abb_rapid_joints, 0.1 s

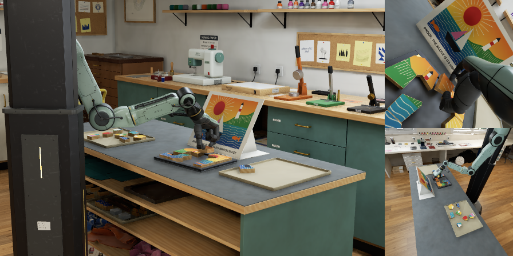R joints 75 16 92 18 -73 -46, 298 -556 46, -10 -17 -98, 85 -53 0, 21, tips 23 28 129, 23 83 131, 8 54 76, -13 51 68. Torso joints 724. Base. Camera -2019 -658 599, 98 7 -20, 7 -100 0
MoveAbsJ [74.8,16.0,91.6,17.8,-73.3,-46.4], vmax, fine, tool0;
g_MoveTo 21.0;
Set_thumb [22.5,28.2,129.0];
Set_index [22.6,83.0,130.9];
Set_middle [8.0,53.7,76.1];
Set_ring [-13.5,50.9,67.7];
Set_torso [724.1];
Set_base [0.0,0.0,0.0];

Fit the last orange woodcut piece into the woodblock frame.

MoveAbsJ [74.8,15.8,91.6,18.0,-73.0,-46.7], vmax, fine, tool0;
g_MoveTo 6.1;
Set_thumb [22.4,34.6,126.6];
Set_index [24.1,74.6,128.0];
Set_middle [8.0,53.7,76.0];
Set_ring [-13.4,50.9,67.6];
